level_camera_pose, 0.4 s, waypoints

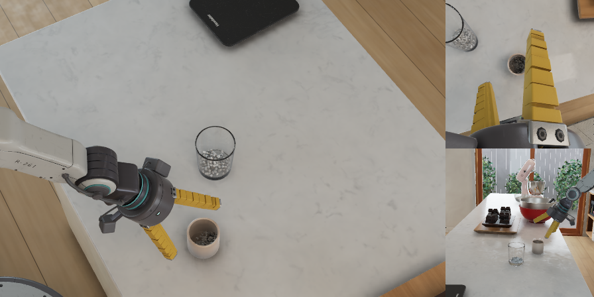R -36 1155 543, 55 83 7, 52 -28 -81, 101. Camera 2196, 2 86 51, 100 -2 0
R491789386555583507552472419101

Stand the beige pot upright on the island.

R490785386555583507552473419101
